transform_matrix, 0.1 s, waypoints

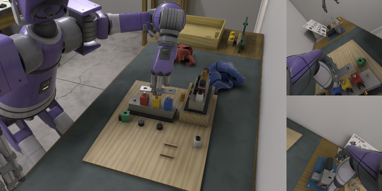R 416 -375 248, 0 0 -100, 100 0 0, 96, tips 15 -12 123, 21 106 124, 4 106 125, -13 107 122. L 449 130 126, 0 0 -100, -35 94 0, 21, tips 15 -28 124, 24 -64 126, 6 -64 125, -10 -43 56. Base. Camera 790 -486 603, -44 68 -58, 84 55 0
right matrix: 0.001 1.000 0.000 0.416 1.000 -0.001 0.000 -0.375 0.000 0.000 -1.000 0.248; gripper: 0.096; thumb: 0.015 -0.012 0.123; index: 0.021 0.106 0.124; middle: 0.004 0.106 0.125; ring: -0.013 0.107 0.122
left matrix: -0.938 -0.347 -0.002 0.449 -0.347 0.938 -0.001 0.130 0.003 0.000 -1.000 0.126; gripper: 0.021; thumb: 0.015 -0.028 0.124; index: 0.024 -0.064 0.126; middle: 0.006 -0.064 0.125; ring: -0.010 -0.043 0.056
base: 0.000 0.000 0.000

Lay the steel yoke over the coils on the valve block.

left matrix: -0.964 -0.264 -0.002 0.440 -0.264 0.964 -0.001 0.140 0.003 0.000 -1.000 0.113; gripper: 0.007; thumb: 0.017 -0.041 0.121; index: 0.023 -0.056 0.123; middle: 0.006 -0.057 0.123
base: 0.000 0.000 -0.001
